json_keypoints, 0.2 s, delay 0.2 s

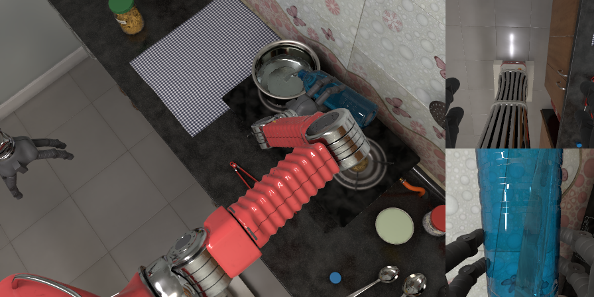R 211 -796 293, -8 -97 -25, -19 26 -95, 73, tips 19 -42 146, 18 47 147, -18 46 147, -18 -42 147. L 467 -63 507, 0 0 -100, 0 -100 0, 126, tips 18 74 147, 18 -74 147, -18 -74 147, -18 74 147. Camera -130 -307 1454, 34 -12 -93, -62 -77 -13
{"right": {"points": [220.3, -680.6, 322.8, 219.4, -808.4, 337.4, 201.7, -784.5, 249.2], "thumb": [18.6, -42.4, 146.5], "index": [18.4, 46.7, 146.8], "middle": [-18.4, 45.7, 146.7], "ring": [-18.4, -42.0, 146.6]}, "left": {"points": [467.0, -62.7, 627.2, 466.8, -135.9, 507.3, 466.9, 10.2, 507.1], "thumb": [18.4, 74.0, 146.6], "index": [18.4, -74.1, 146.5], "middle": [-18.4, -74.1, 146.5], "ring": [-18.4, 74.1, 146.5]}}

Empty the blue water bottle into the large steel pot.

{"right": {"points": [222.6, -679.7, 325.1, 220.6, -805.7, 333.6, 203.4, -786.0, 259.7], "thumb": [18.7, -24.1, 143.7], "index": [18.4, 15.7, 141.9], "middle": [-18.4, 15.5, 141.7], "ring": [-18.4, -14.8, 141.6]}, "left": {"points": [466.7, -62.3, 627.3, 466.6, -135.5, 507.5, 466.7, 10.6, 507.2]}}
